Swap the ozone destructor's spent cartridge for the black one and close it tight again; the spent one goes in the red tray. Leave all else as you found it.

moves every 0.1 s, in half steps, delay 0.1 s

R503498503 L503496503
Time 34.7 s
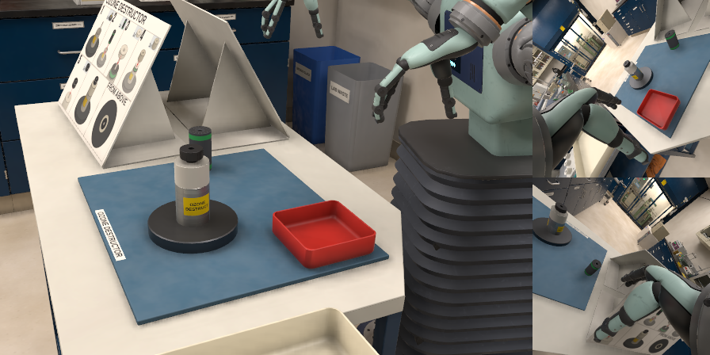C525 R513557527500600500401500489080t513490603i518589604m503590605e541505605 L550562432500600500599500511081t513510603i518411604m503410605e635551412

B505500499
B516500496
B531500493
B543500491
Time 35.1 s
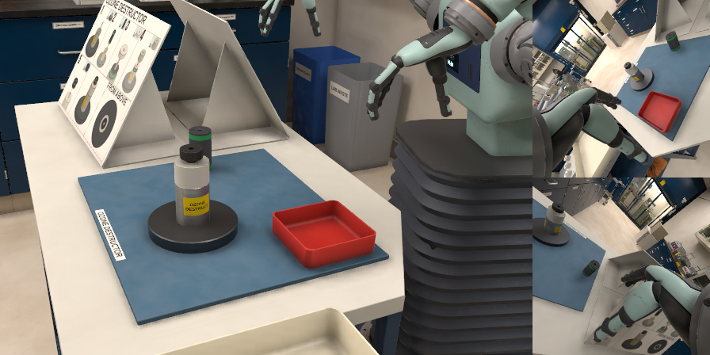C525 R511556528499600500401499490080t513490603i518589604m503590605e538505605 L546561432499600500599501510081t513510603i518411604m503410605e631551412

R483504500 B550499490
B552499489
B547500490
B537500492
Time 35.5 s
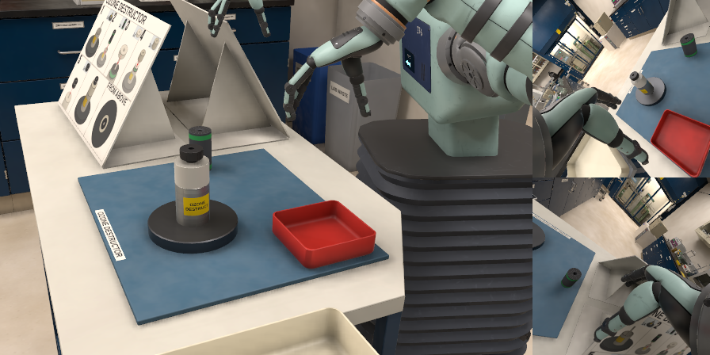C525 R485558529501600500400501493080t513490603i518589604m503590605e519505606 L518562433501600500600499507081t513510603i518411604m503410605e606551410

B523500495
hold
hold
hold
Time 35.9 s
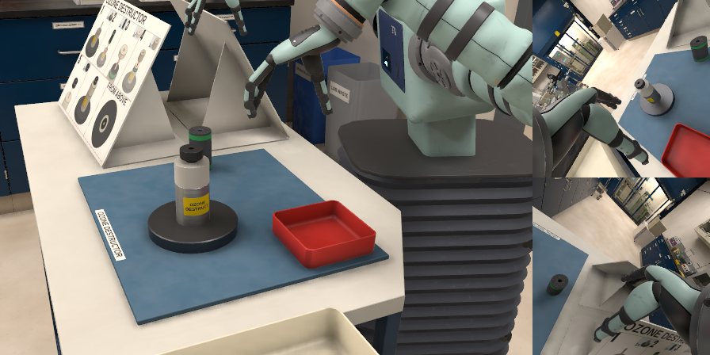C525 R478557530500600500400500494080t513490603i518589604m503590605e509504606 L509562433500600500600500506081t513510603i518411604m503410605e594552409

hold
hold
hold
hold
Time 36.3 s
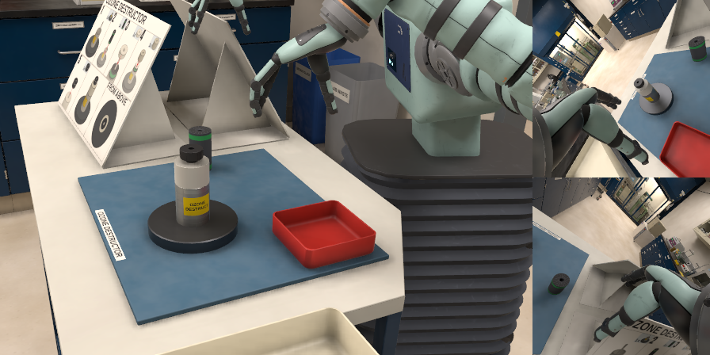C525 R478557530500600500400500494080t513490603i518589604m503590605e509505606 L510562433500600500600500506081t513510603i518411604m503410605e594551409

hold
hold
L503496503
L495498503501500501500
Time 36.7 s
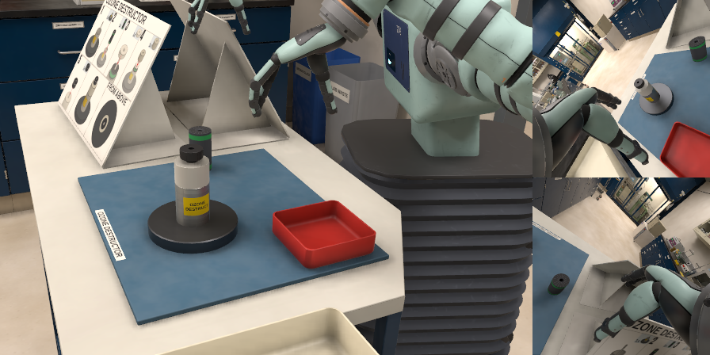C525 R479557530500600500400500494080t513490603i518589604m503590605e509505606 L510562433500600500600500506081t513510603i518411604m503410605e594551409

L486496504503500505500
L478496504506500511500
L472494504508500515500e486518498
L465492506511500518500e481524497
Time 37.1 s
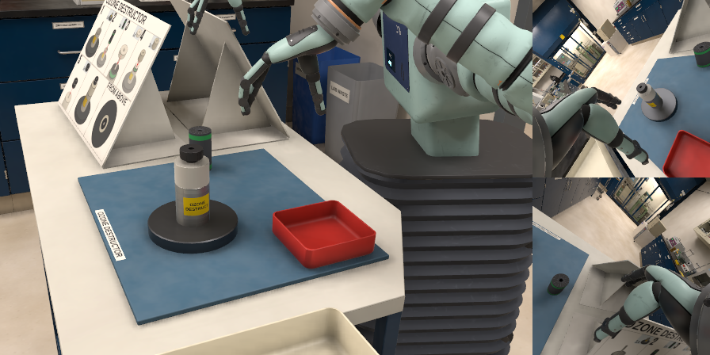C525 R478557530500600500400500494080t513490603i518589604m503590605e509505606 L504562434493600505600506506081t513510603i518411604m503410605e592553409

L455490508513500522500e479522497
Re499502499 L445488510514502526500e474524499
R500498503 L434484514515502532500e472530499
L429480517513504536500e465526501
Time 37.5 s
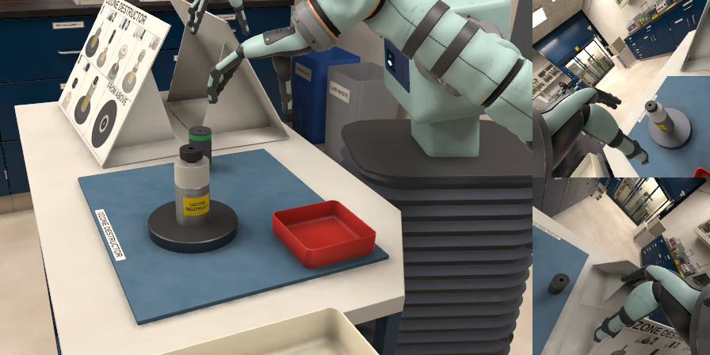C525 R478557530500600500400500494080t513490603i518589604m503590605e509505606 L494560435478597514597521507081t513510603i518411604m503410605e588557408

L422476521511506539500e456532501
L414466525503510545500
L408462528487512553500
L411458531467514559500e447514506
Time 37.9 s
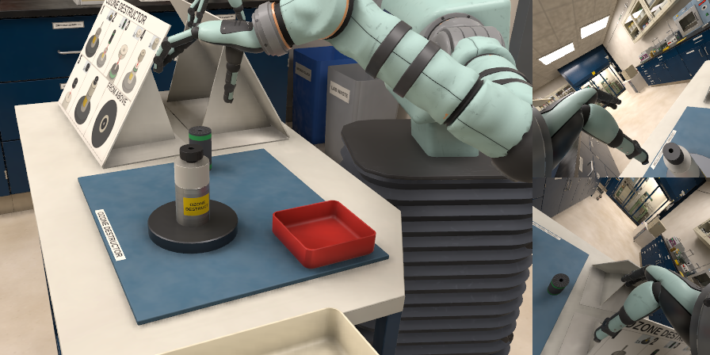C525 R478557530500600500400500494080t513490603i518589604m503590605e509505606 L474554440451585520587550502081t513510603i518411604m503410605e579562408

L424456531444516560500e452502506
L442458532425516559500e461496505
L455462535411516560500e466492505
L468464541401516559500e476486503
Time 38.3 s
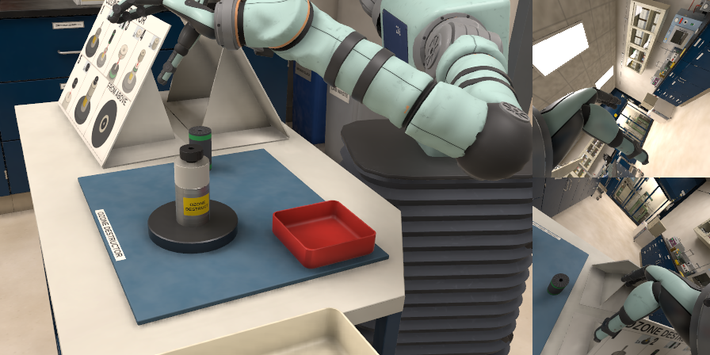C525 R478557530500600500400500494080t513490603i518589604m503590605e509505606 L456544446417554490553573456081t513510603i518411604m503410605e567561410

L482470553393518560500e478484504
L491480567387522560500e478480504
L502494579383526559500
L512512586379530558500
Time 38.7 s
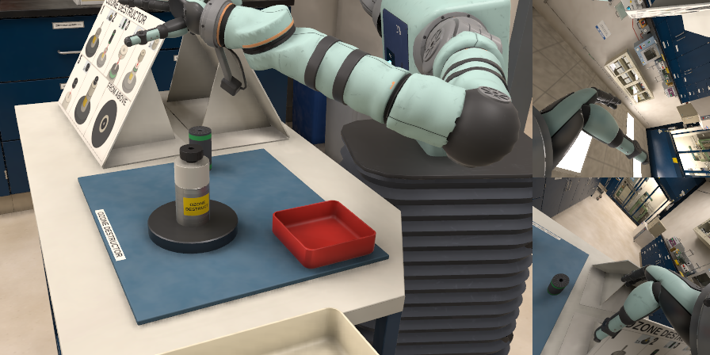C525 R478557530500600500400500494080t513490603i518589604m503590605e509505606 L452539457402505480521535409081t513510603i518411604m503410605e563558410

L521532591376536558500
L531552592376542558500
L539568588373548558500e476472508
L542576583372554560500e474470509
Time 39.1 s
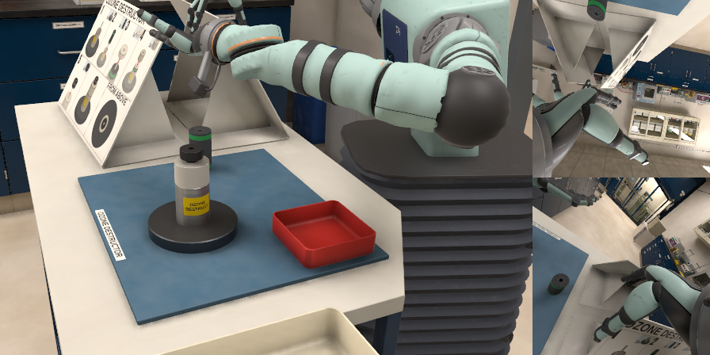C525 R478557530500600500400500494080t513490603i518589604m503590605e509505606 L457546478412461526497448415081t513510603i518411604m503410605e560552411

L539574570377558559500e463460515
L536564553388558556500e465454515
Re499502499 L532554534399556550500e468452517
R503496503 L526546513406554542500e473452519
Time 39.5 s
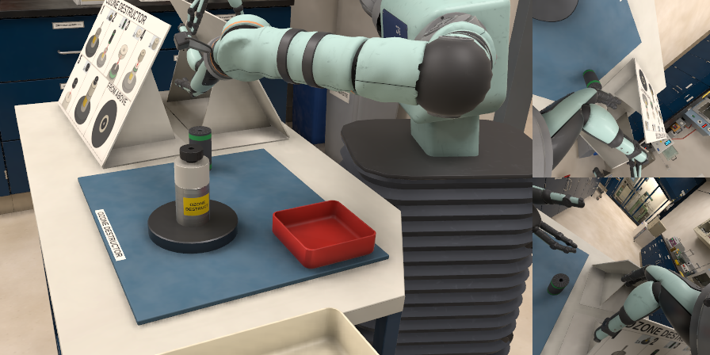C525 R478557530500600500400500494080t513490603i518589604m503590605e509505606 L466563493452483586512402487081t513510603i518411604m503410605e554544413

L521542492410550538500e478452518
L515536474414548536500e485454516
L513530458417546530500e491454516
L508520446419542524500e494456516
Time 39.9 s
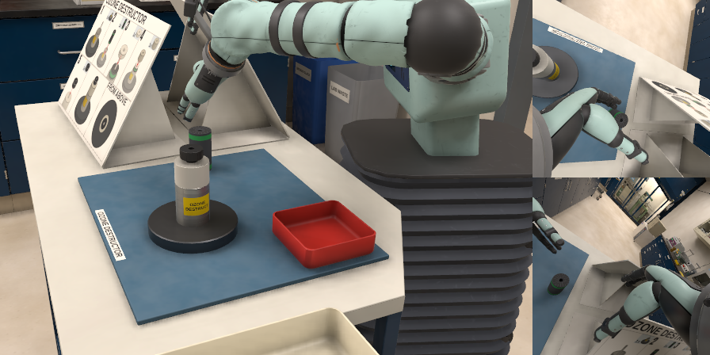C525 R478557530500600500400500494080t513490603i518589604m503590605e509505606 L471574490485536592544419539081t513510603i518411604m503410605e550533417

L505510437423536523500e499458516
L503500433429532517500e504458514
L503492430433528512500e505464512
L502484432440524511500e506468511
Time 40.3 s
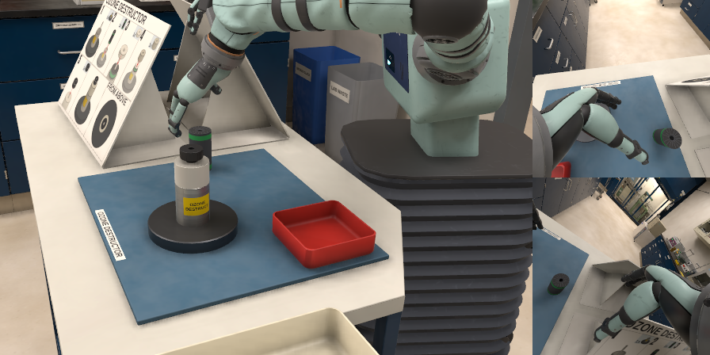C525 R478557530500600500400500494080t513490603i518589604m503590605e509505606 L472578474498579561568456559081t513510603i518411604m503410605e551524420

L502480435445520507500e506470511
L504478439449516506500e508472509
L505476446456512504500e506480508
L504476453463510502500e506482508
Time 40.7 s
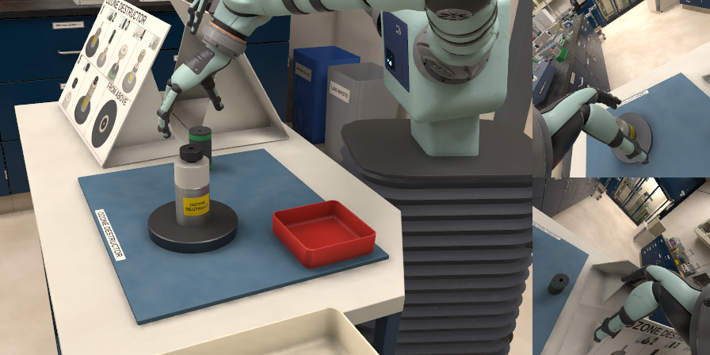C525 R478557530500600500400500494080t513490603i518589604m503590605e509505606 L473575458500597525578485561081t513510603i518411604m503410605e554517421

L504478463470508500500e503484508
L504480471476504500500e503486505
L504484477482502500500
L504488487489502501500
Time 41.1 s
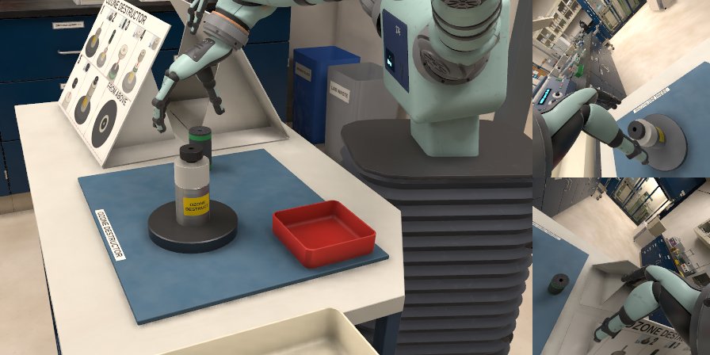C525 R478557530500600500400500494080t513490603i518589604m503590605e509505606 L473571449500600504581497558081t513510603i518411604m503410605e556514422

L504492496
L501494501497500500500
hold
hold
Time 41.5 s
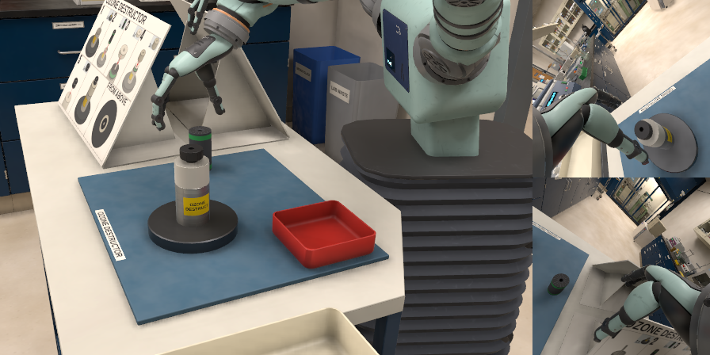C525 R478557530500600500400500494080t513490603i518589604m503590605e509505606 L473570447500600500581500558081t513510603i518411604m503410605e556514422

hold
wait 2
L504494504
hold
L504494504
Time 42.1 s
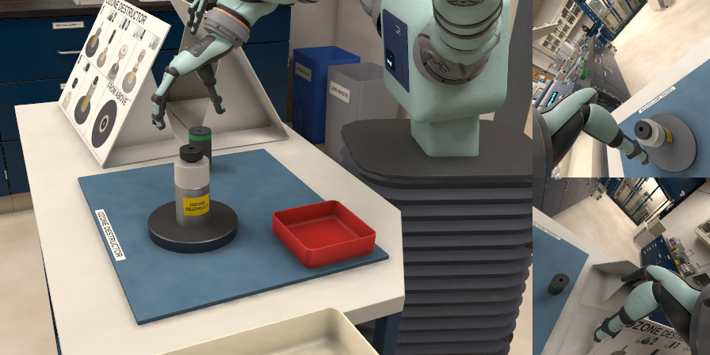C525 R478557530500600500400500494080t513490603i518589604m503590605e509505606 L474570447500600500581500558081t513510603i518411604m503410605e556514422

hold
hold
L500520500t500499500i500501500m500501500
L501542499t500494501i500506501m500507500
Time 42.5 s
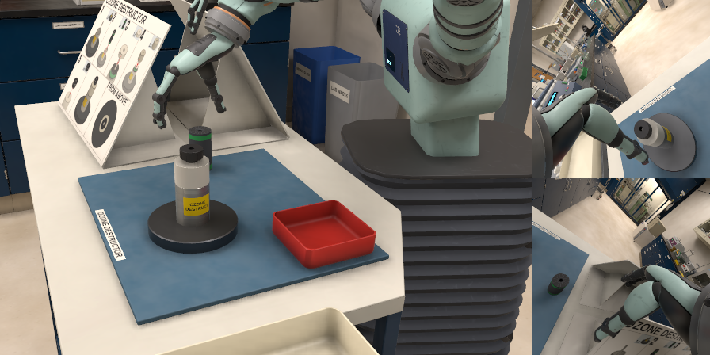C525 R478557530500600500400500494080t513490603i518589604m503590605e509505606 L474570447500600500581500558081t513510603i518411604m503410605e557514422

L501548499t500488501i500511501m500512500e487520494
L501544501t500485501i500514501m500512500
L503534503t500488500i500512500m500512500
L503522503t500495500i500502500m500502500
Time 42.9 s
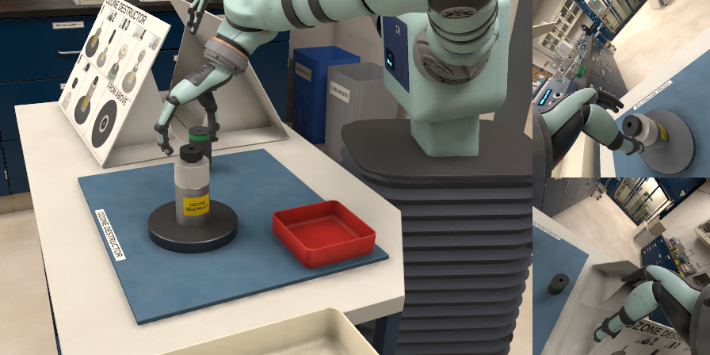C525 R478557530500600500400500494080t513490603i518589604m503590605e509505606 L473582447500600500581500558057t513495605i518427606m504425605e554517421

L503510503t501475497i500515499m500510499
Lt500496500i500503500m500504500
Lt500497500i500502500m500502500
Lt499509500m500501500
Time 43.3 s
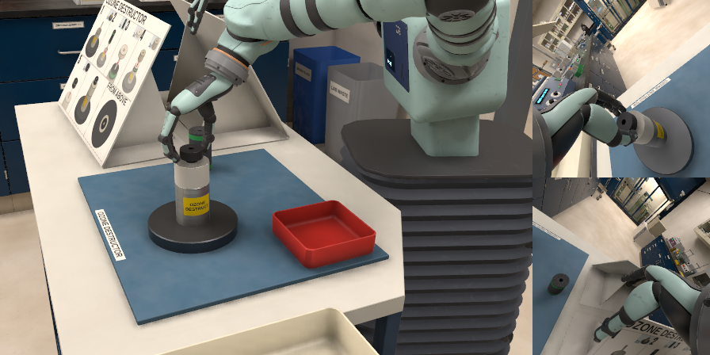C525 R478557530500600500400500494080t513490603i518589604m503590605e509505606 L474584447500600500581500558041t513485604i518433606m504430605e553518421

Lt500499500i500504500m500503500
Lt500496500m500505500
Lt500495500i500505500m500505500
Lt500496500i500506500m500505500
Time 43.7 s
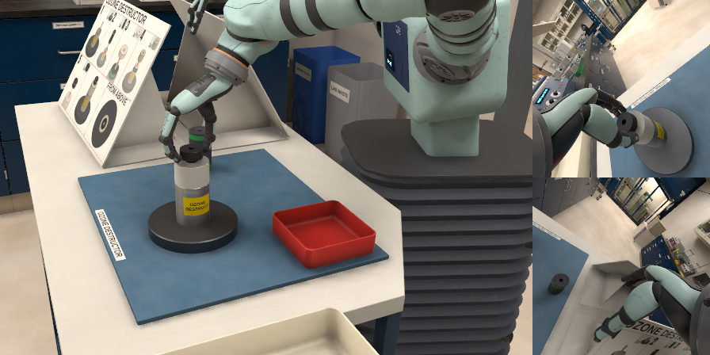C525 R478557530500600500400500494080t513490603i518589604m503590605e509505606 L474584447500600500581500558037t513485604i518436606m504434605e553518421

Lt500496500i500506500m500505500
Li500506500m500505500
Lt500501500i500501499m500505500
Lm500505500
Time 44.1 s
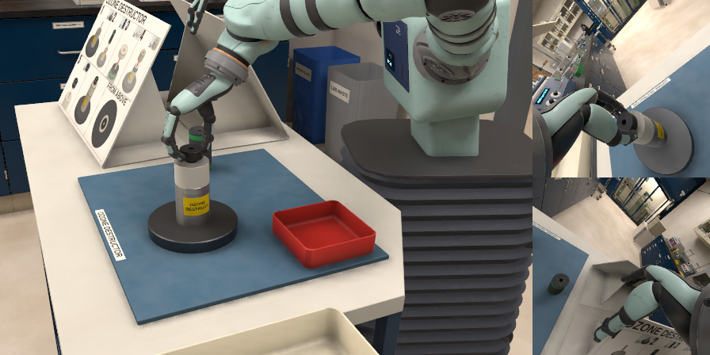C525 R478557530500600500400500494080t513490603i518589604m503590605e509505606 L473584447500600500581500558030t513482605i518440606m504440605e553518421

Lt500491498i500508498m500501499
Lt501483496i499513497m500504498
Lt501482496i499514497m500505498
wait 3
L503496503500488500500
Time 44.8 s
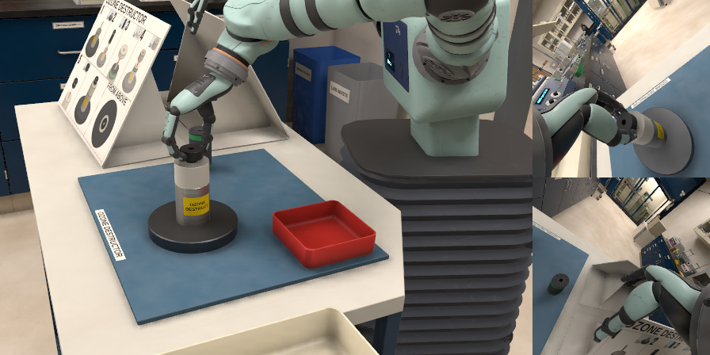C525 R478557530500600500400500494080t513490603i518589604m503590605e509505606 L473584447500600500581500558027t513481604i518442605m503441605e553518421

L503496503500472500500
L503496503500454500500t502483495i499514496
L503496503500438500500t503480494i499516495m500506498
L503496503500426500500t503478493i499517495m500507498
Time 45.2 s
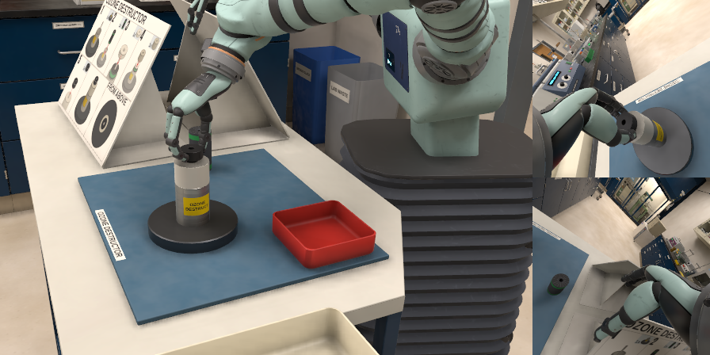C525 R478557530500600500400500494080t513490603i518589604m503590605e509505606 L473584447500600500563499577026t512480604i518442605m503441605e549516424

L503496503499424501500t503477493i499518494
L503496503497452500500m501507498
L503496503499484499500
hold
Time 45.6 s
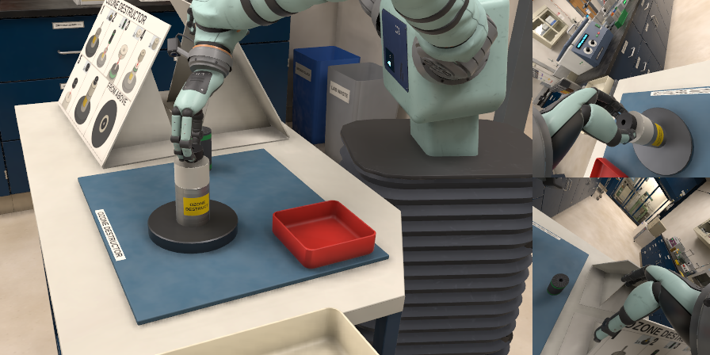C525 R478557530500600500400500494080t513490603i518589604m503590605e509505606 L473584447500600500525500597026t512480604i518442605m503441605e539513432

L504496501500500500500
L503496503500492500500
L503496503500454500500t502479494i499517495
L503496503500416500500
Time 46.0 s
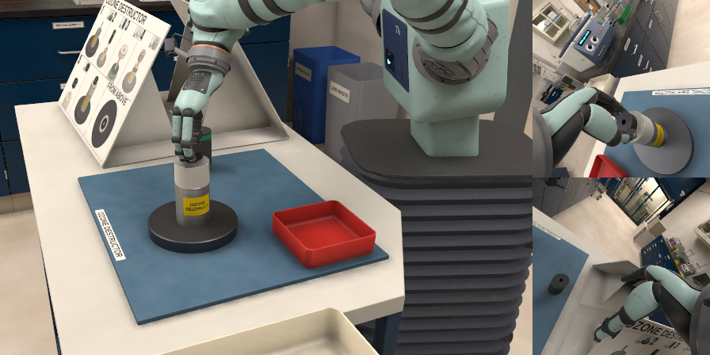C525 R478557530500600500400500494080t513490603i518589604m503590605e510505606 L473584447500600500517500598026t513480604i518442605m503441605e538513432

L503496503500398500500
L503496503500392500500
L504496504500392500500t502480494i499516495m500506498
L504496504500394500500
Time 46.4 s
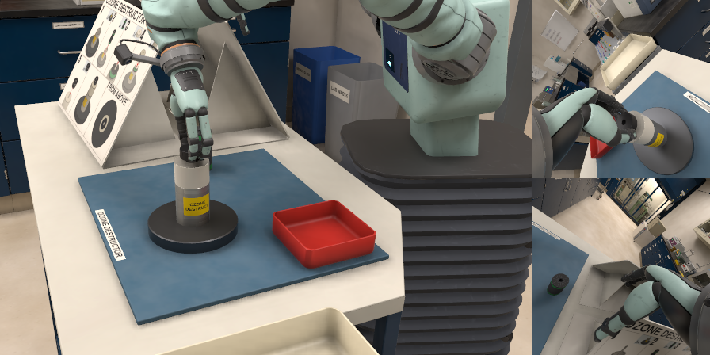C525 R478557530500600500400500494080t513490603i518589604m503590605e509505606 L473584447500600500443500582026t513480604i518442605m503441605e527515441

L503496505500394500500t502481494m500505498
L503496505500392500500
L502496504500392500500
L502496504500394500500
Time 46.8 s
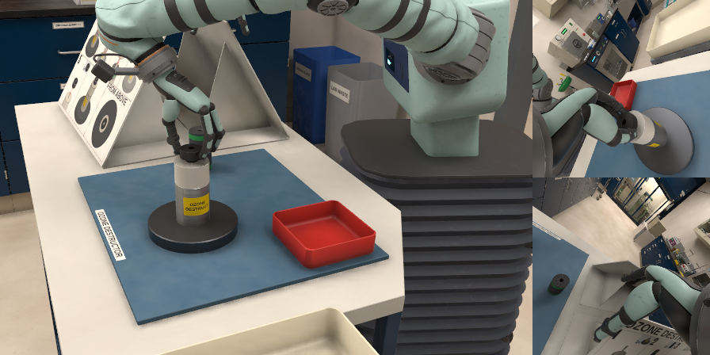C525 R478557529500600500400500494080t513490603i518589604m503590605e510505606 L474584447500600500400500504026t514480604i518441606m503441605e520523444

L502496504499394501500
L502496504499392501500
L503496503501392501500t499482495m501505499
L503496503501392501500
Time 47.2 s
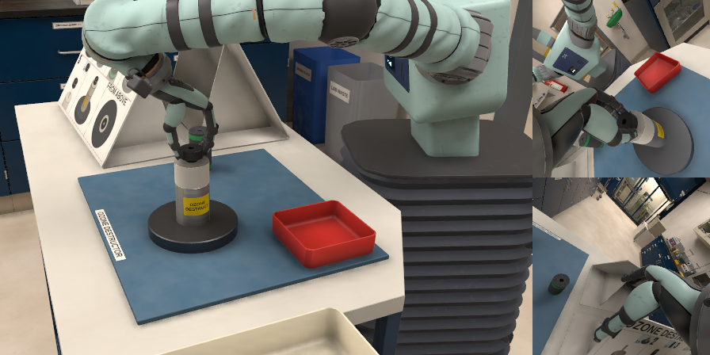C525 R478557530500600500400500494080t513490603i518589604m503590605e510505606 L474584447500600499422500438026t514480604i518441606m503442605e524529437

L500496503500392500500
L500496503500392500500e576508445
L500496503500392503500
L500496503500390503500
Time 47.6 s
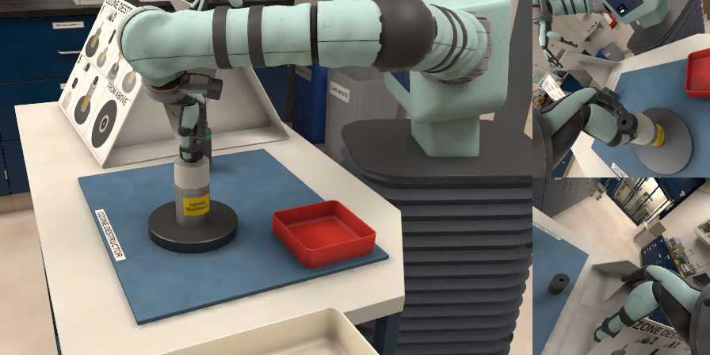C525 R478557530500600500400500494080t513490603i518589604m503590605e509505606 L474584447501600499491499400026t513481604i518442605m504442605e538534423

L501496501501392501500
L500496500501400501500
L499496501501438501500
L500496503501478501500
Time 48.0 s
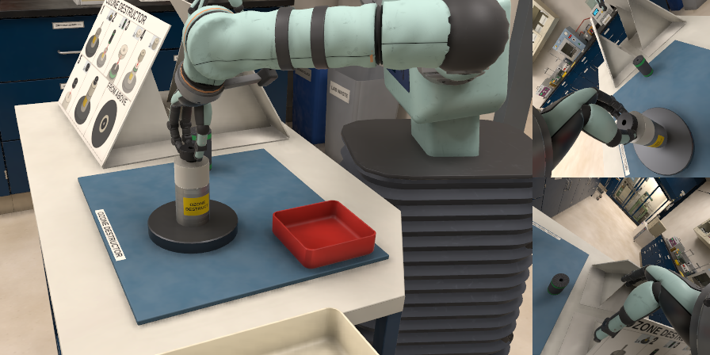C525 R478557530500600500400500494080t513490603i518589604m503590605e509505606 L474584447500600500564500423027t512482604i518443605m504442605e558532415

L500496500500496500500
Lt502479494i499514496m500504499
L501496501t501484496i500511497m500503499
Lt500495499i500504499m500501500
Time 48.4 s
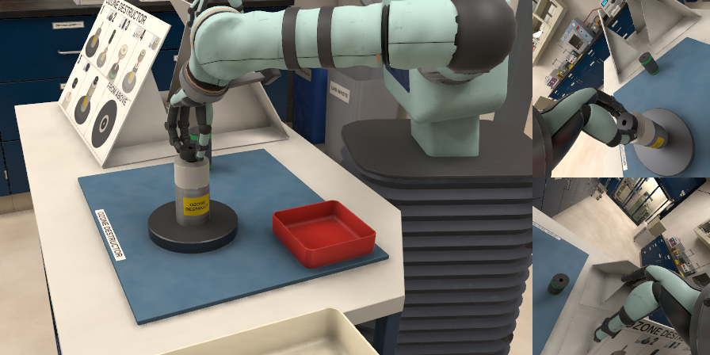C525 R478557530500600500400500494080t513490603i518589604m503590605e509505606 L474584447500600501566501425027t512481604i518442605m504442605e558531415

L500498500499504499500t500501500i500499500m500499500
L501498501499506499500t500501500i499499500m500499500
L501496501499512501500t499502500i499499500m500498500
L501498501499548501500t499502500i500498500m500497500
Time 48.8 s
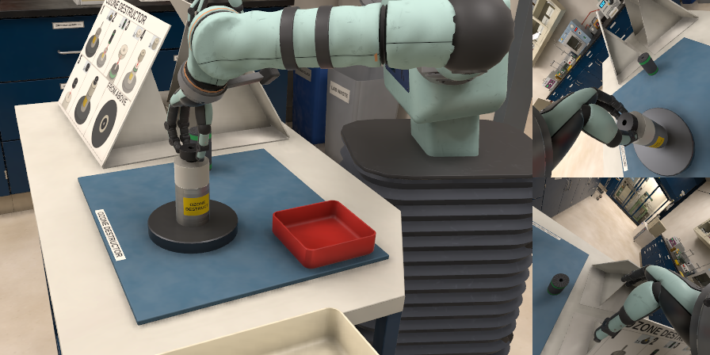C525 R478557530500600500400500494080t513490603i518589604m503590605e509505606 L474584447500600500563500422030t513484605i518441606m503441605e558532415

L503498500499586499500t499505500i500494500m500494500e432508522
L501498501499602499500t500504500i500493500
L502496504500606500500i500496500
L502496504500606500500t501500500
